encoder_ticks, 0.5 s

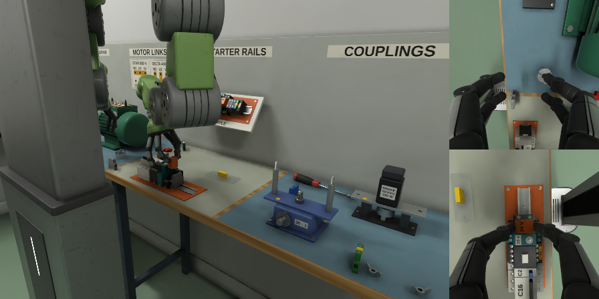R joints -62 -2 70 32 100 159 -11, 303 132 103, 0 -34 -94, -100 0 -1, 21, tips 19 -18 146, 18 19 147, -18 59 149, -18 -60 149. L joints 59 -20 84 46 125 141 -114, 292 547 140, 0 0 -100, 100 0 0, 61, tips 19 38 147, 18 -39 147, -18 -39 147, -18 38 147. Torso joints 739. Base. Camera -328 -606 439, 75 58 -30, 62 -79 1
1344,2020,2841,2416,3184,3855,1926,21,19,-18,146,18,19,147,-18,59,149,-18,-60,149,2715,1816,2999,2577,3467,3658,752,61,19,38,147,18,-39,147,-18,-39,147,-18,38,147,739,0,0,2048

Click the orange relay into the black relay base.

1340,2027,2777,2433,3297,3726,2044,6,19,19,125,18,-31,112,-18,60,149,-18,-60,149,2715,1816,3002,2575,3466,3660,750,61,19,38,147,18,-39,147,-18,-39,147,-18,38,147,738,0,0,2048
